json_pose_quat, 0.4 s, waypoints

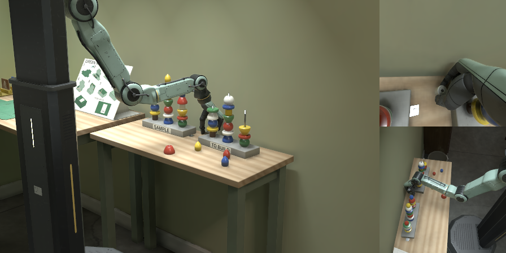R 644 -205 26, -15 22 -96, 74 -61 -26, 14, tips 19 33 148, 20 78 150, 8 53 86, -13 48 76. Camera -1238 -1545 738, 76 59 -28, 61 -79 0
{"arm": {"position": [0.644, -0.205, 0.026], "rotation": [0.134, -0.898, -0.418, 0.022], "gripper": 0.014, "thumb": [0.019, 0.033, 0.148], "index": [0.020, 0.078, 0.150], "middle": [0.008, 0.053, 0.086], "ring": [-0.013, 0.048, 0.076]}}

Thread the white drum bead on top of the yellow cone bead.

{"arm": {"position": [0.644, -0.203, 0.063], "rotation": [0.135, -0.902, -0.410, 0.021], "gripper": 0.000, "thumb": [0.021, 0.050, 0.144], "index": [0.023, 0.060, 0.145], "middle": [0.008, 0.053, 0.080], "ring": [-0.013, 0.049, 0.071]}}
